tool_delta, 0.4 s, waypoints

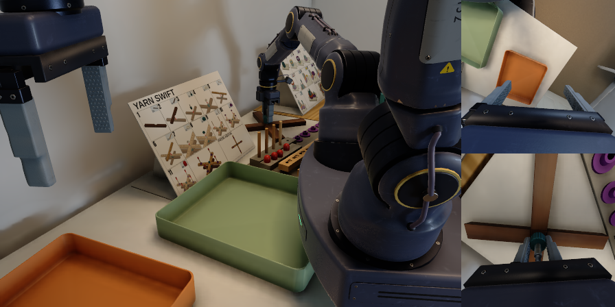R 132 496 1387, -1 100 0, 39 0 -92, 31. L -155 136 325, 0 100 0, -12 0 -99, 110. Base. Camera 540, -1 42 91, 100 3 0

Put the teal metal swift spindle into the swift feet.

R500500501500500600469 L500500500 B500500500
